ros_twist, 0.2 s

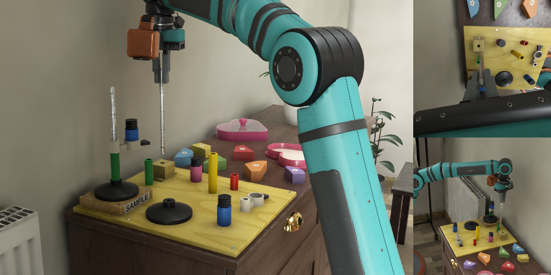R 829 -96 271, 0 0 -100, -81 -59 1, 11. Camera -212 608 493, 74 -61 -29, -63 -78 1

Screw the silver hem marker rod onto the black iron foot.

twist: {linear: {x: -0.176, y: 0.103, z: 0.016}, angular: {x: 0.00, y: 0.00, z: 0.73}}
gripper: {position: 0.008}
